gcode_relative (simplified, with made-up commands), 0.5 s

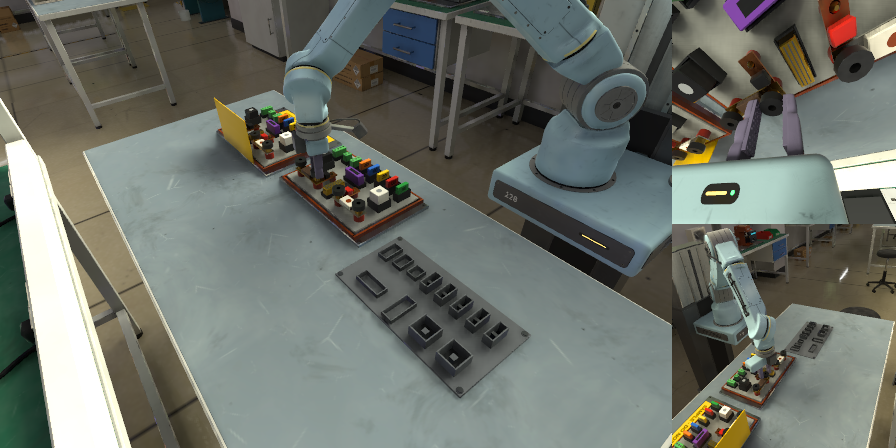R 510 -301 69, 0 1 -100, 31 95 1, 26. Base. Camera 871 319 533, -41 -64 -65, -81 58 -6

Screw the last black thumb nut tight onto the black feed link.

G91 G1 X7.6 Y-9.4 Z0.3 A-0.4 B0.0 C-61.5 S0.9
